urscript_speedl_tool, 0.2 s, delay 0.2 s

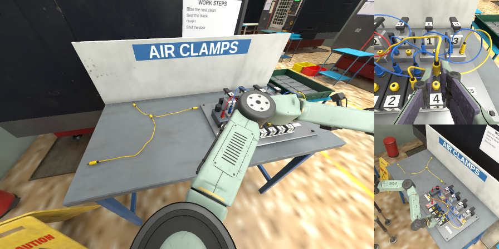R 507 353 448, -14 49 86, 99 -1 16, 12. Base. Head -4 44. Camera 492, 0 69 72, 100 0 0

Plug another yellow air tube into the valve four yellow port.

speedl(in_tool([-0.053, 0.002, 0.039, 0.00, 0.00, 0.00]), a=5)
rq_move(255)
set_base([0.000, 0.000, 0.00])
set_head([0.00, 0.00])
